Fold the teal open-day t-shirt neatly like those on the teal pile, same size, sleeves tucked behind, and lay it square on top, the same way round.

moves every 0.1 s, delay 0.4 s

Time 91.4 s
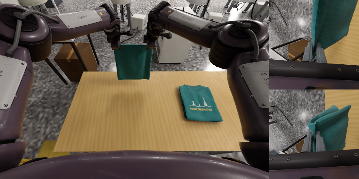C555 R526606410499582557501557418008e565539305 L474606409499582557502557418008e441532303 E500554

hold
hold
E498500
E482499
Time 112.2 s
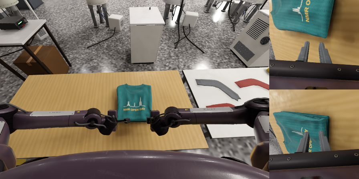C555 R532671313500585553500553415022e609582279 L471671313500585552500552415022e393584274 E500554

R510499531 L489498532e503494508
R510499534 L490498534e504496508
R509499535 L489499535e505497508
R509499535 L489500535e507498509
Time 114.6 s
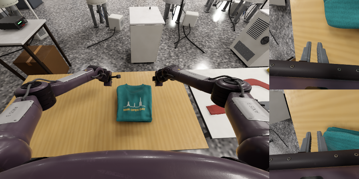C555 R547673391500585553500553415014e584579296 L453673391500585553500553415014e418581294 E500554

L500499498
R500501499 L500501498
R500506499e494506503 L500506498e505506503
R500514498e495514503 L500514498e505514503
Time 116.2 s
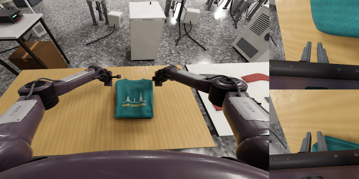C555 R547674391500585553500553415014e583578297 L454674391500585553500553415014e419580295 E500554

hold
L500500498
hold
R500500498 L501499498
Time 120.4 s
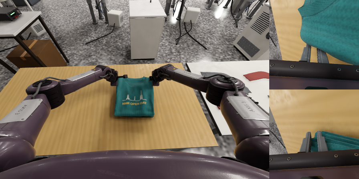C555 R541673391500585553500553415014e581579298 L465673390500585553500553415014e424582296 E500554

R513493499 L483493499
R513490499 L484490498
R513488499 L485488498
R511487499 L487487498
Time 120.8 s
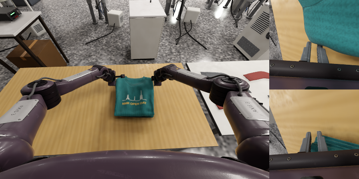C555 R545672391500585553500553415014e583578297 L459672390500585553501553415014e421581295 E500554

R506491498 L492491499
R502497498
hold
hold
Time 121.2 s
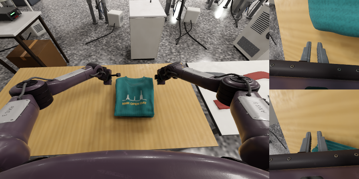C555 R551668391500585553500553415014e588576296 L453668390500584554501554416014e415579294 E500554

hold
hold
R499500498 L501499498
R498501498 L502501497
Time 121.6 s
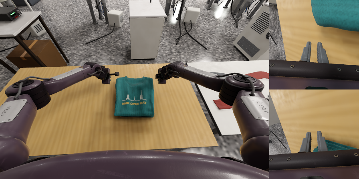C555 R552667391500585553500553415014e590575296 L451667390500585553501553415014e414578293 E500554

R497502498 L504503497
R497503498 L504503497
R496503499 L504502497
R496503499 L504503497
R496502498 L504503497
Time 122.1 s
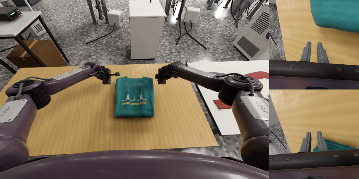C555 R551667391500585553500553415014e590575296 L452667390500585553501553415014e414578293 E500554

R496502498 L504502498
R496502498 L504502498
R496502499 L504503498
R496502499 L505502498
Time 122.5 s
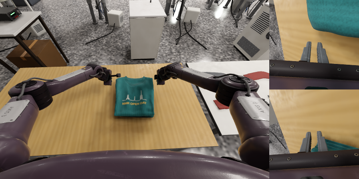C555 R549669390500585553500553415014e588576296 L454669389500585553501553415014e415579293 E500554

R495502498 L505502499
R495502498 L505502499
R495502499 L505502498
R496502499 L505501498
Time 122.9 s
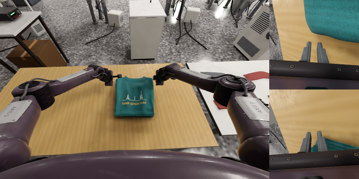C555 R548671391500585553500553415014e587577297 L456671389500585553501553415014e416580294 E500554

R496501498 L505500499e510499505
R496500498 L505500499
R496500498 L506500499
R496500499 L506500498
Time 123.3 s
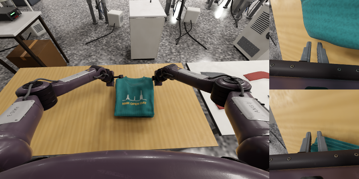C555 R545672390500585553500553415014e585578297 L458672389500585553501553415014e418581294 E500554

R496499499 L505499499
R497499498 L505499499
R497499498 L506499498
R496498499 L506499498
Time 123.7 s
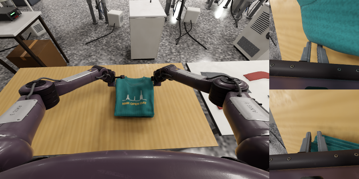C555 R544673390500585553500553415014e583579297 L460673389500585553501553415014e420581295 E500554

R497498499 L505499498
R497499499 L505499499
R497499498 L505499499
R497499498 L506499498
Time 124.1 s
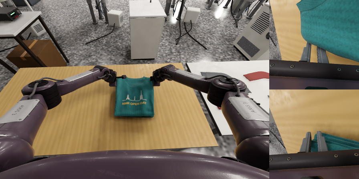C555 R542673390500585553500553415014e582579297 L463673389500585553501553415014e422581295 E500554

R497499499 L506499498
R497499499 L507499498
R495499499 L509499498
R494499499 L511499499
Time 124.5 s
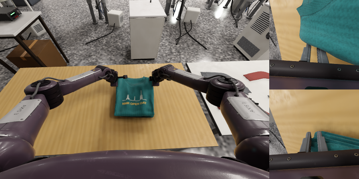C555 R541673390500585553500553415014e581579298 L465673389499585553501553415014e423582296 E500554

R500499499500500500500 L500499499500500500500
R500499499500499501500 L500499498500501499500
hold
R500499498500500501500
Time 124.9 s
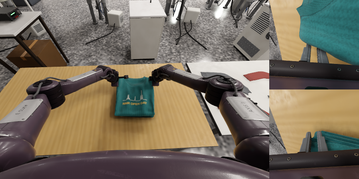C555 R541673391501585553501553415014e580579298 L466673390498584554501554416014e425582296 E500554

hold
hold
hold
hold
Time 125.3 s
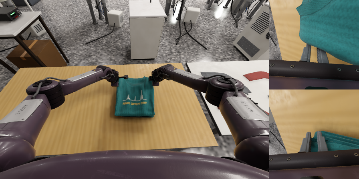C555 R541673390500585553501553415014e581579298 L466673389499584554500554416014e424582296 E500554

R496498499500500501500 L505498498499500498500
R494498499 L507497498499501498500
R498498499 L502497498
R503497499 L495497498
R509496499 L487497499
R515496499 L481497499
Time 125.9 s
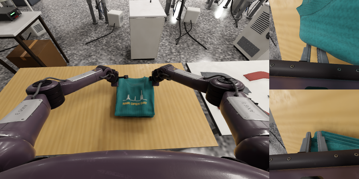C555 R541673390500585553500553415014e581579298 L466673389499585553501553415014e424582296 E500554

R516495498 L479495499
R516492498 L479492498
R515487499 L479488498
R515483499 L478483499
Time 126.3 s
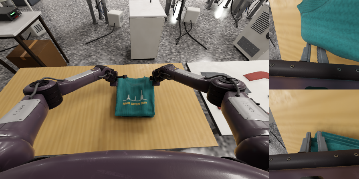C555 R542672390500585553500553415014e582579297 L464672389501585553500553415014e422581295 E500554

R515479498 L480478499
R513476499 L483476499
R508484499 L490484499
hold
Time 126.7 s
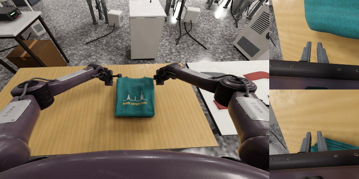C555 R549669390499585553500553415014e588577296 L455669389501585553500553415014e415579293 E500554

L500499499
R500499499
R501498498500500500510 L500498499500500500510
R501493495 L499494497
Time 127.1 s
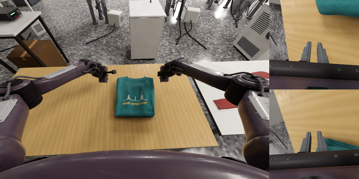C555 R554661391499585553500553415014e594573295 L448661389501585553500553415014e408575292 E500554

R502489492500500500521 L499489496499500500521
R503485491499500500500 L499485493
R503483490499500500524 L499483490499500500527
R502481488499500500500e508489498 L497481488e492490498
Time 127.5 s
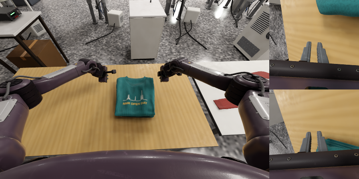C555 R554661390500585553500553415014e594573294 L448660389501585553500553415014e408575291 E500554

R503480485498500500511 L498480486499500500511
R503480483 L498480483498500500500
R502480480498500500510 L499480480498500500510
R501481477498500500500 L500480477498500500500
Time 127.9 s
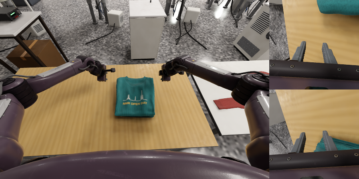C555 R555655387499585552500552415045e598570293 L447655387501586551500551414045e405573290 E500554

R499482475498500500511 L501481475498500500511
R499483472497500500500 L501482472498500500500
R499483469497500500510 L501484469497500500510
R498485468498500500500 L501485468497500500500
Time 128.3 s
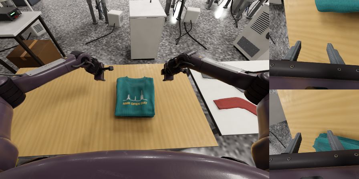C555 R556646380499587550500550413066e605565290 L446646380501587550500550413066e399568287 E500554

R498486468498500500511 L502486467497500500511
R498488467497500500500 L502488467497500500500
R498489468497500500510e507492494 L502489469497500500510e494493494
R499490470497500500500 L502491471497500500500e495494495
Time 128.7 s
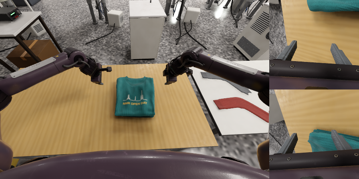C555 R556639368499588547500547412087e611562285 L447638368501588547500547412087e393566283 E500554

R499492472496500500500 L501491472497500500500e496496495
R498493474 L502492473497500500500e496494496
R498493475497500500500 L501493475497500500500e497491497
R499494478 L502495478497500500500e496490498
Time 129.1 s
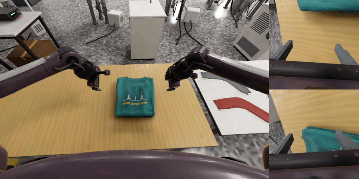C555 R555633355499590544500544410108e615560281 L447633354501590543500543410108e389563278 E500554

R499496481498500500500e502495498 L501496480e498488498
R499497484498500500500e501493499 L501497484498500500500e498491499
R499497487498500500500e501493500 L501497487e500493500
R499498492 Le501496501
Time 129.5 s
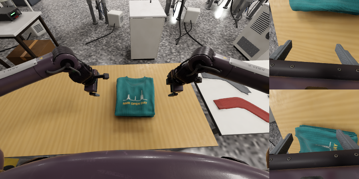C555 R555630343499592540500540408108e618558278 L448629343501592540500540408108e386560275 E500554

R500500496 L500499497
hold
hold
hold
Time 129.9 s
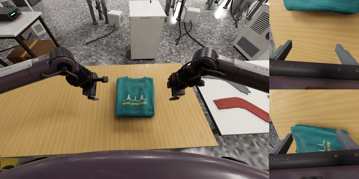C555 R554628337499593538500538407108e619555277 L449628336501593537500537407108e385556274 E500554

hold
R499499499
hold
hold
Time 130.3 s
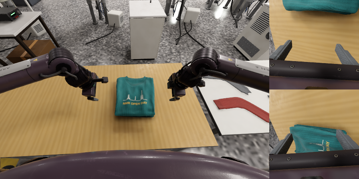C555 R554629336499593537500537407108e620555276 L449628336501593537501537407108e384555274 E500554

hold
hold
hold
hold
hold
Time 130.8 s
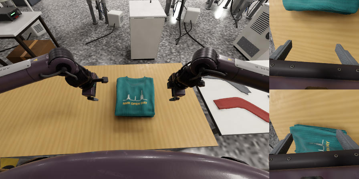C555 R554629336499593537500537407108e619555277 L449628336501593537500537407108e384555274 E500554

hold
hold
hold
hold
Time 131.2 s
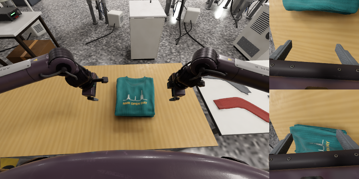C555 R554628336499593537500537407108e619555277 L449628336501593537500537407108e384555274 E500554

hold
hold
hold
hold
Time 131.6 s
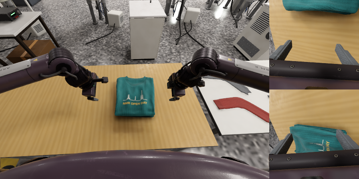C555 R554628336499593537500537407108e619555277 L449628336501593537500537407108e384555274 E500554

done
